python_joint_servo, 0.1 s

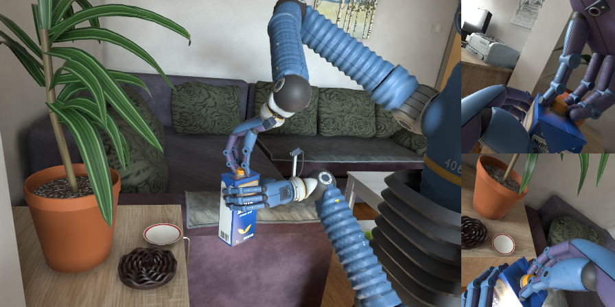R joints 135 29 -124 123 81 -86 131, 638 -119 242, 0 0 -100, 72 -69 0, 21, tips 17 27 145, 24 63 143, 6 63 142, -11 57 138. L joints 34 6 -55 122 -46 -86 124, 658 -122 178, 83 -48 -28, -53 -83 -14, 97, tips 14 36 134, 24 -76 144, 6 -77 145, -12 -79 139. Torso joints 226. Camera 844 658 558, -20 -92 -33, -98 18 9
right.servo_j([2.362, 0.515, -2.159, 2.139, 1.406, -1.504, 2.285])
right.gripper.move(0.021)
right.move_thumb(0.017, 0.027, 0.145)
right.move_index(0.024, 0.063, 0.143)
right.move_middle(0.006, 0.063, 0.142)
right.move_ring(-0.011, 0.057, 0.138)
left.servo_j([0.590, 0.106, -0.959, 2.136, -0.808, -1.493, 2.166])
left.gripper.move(0.097)
left.move_thumb(0.014, 0.036, 0.134)
left.move_index(0.024, -0.076, 0.144)
left.move_middle(0.006, -0.077, 0.145)
left.move_ring(-0.012, -0.079, 0.139)
torso.move(0.226)

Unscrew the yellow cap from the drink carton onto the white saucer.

right.servo_j([2.361, 0.517, -2.160, 2.142, 1.401, -1.500, 2.285])
right.gripper.move(0.006)
right.move_thumb(0.015, 0.053, 0.142)
right.move_index(0.021, 0.045, 0.136)
right.move_middle(0.006, 0.054, 0.138)
left.servo_j([0.591, 0.107, -0.957, 2.141, -0.800, -1.492, 2.160])
left.gripper.move(0.082)
left.move_thumb(0.015, 0.027, 0.139)
left.move_index(0.023, -0.065, 0.142)
left.move_middle(0.006, -0.071, 0.144)
left.move_ring(-0.011, -0.068, 0.137)
